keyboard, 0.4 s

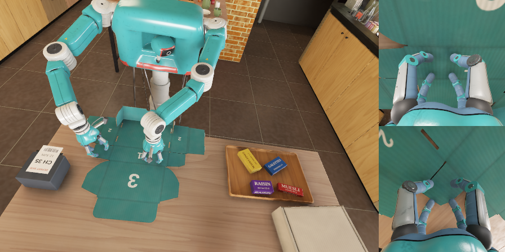R -297 766 501, 27 96 -2, -6 0 -100, 47, tips 0 -30 123, 31 0 124, 0 30 124, -31 0 123. L -61 771 485, -1 100 0, -73 -1 -68, 47, tips 0 30 123, 30 0 122, 0 -30 122, -30 0 123. Base. Camera 1636, 10 75 66, 99 -13 0

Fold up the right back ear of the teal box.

R> r14 k1 l13 ring 1 0 0 L> z2 index 1 0 1 ring -1 0 1
